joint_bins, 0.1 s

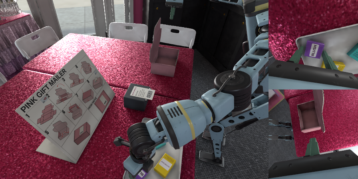R joints 108 44 -70 84 107 -87 -56, 563 -203 256, -5 49 -87, 99 11 0, 0. L joints 84 69 -77 33 98 -71 -58, 398 763 23, 0 1 -100, -32 -95 -1, 64. Torso joints 410. Base. Camera 299 1027 669, 31 -69 -66, -91 -40 -1

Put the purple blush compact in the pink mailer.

128 128 128 128 128 128 128 0 128 128 128 127 128 128 128 108 128 128 128 128
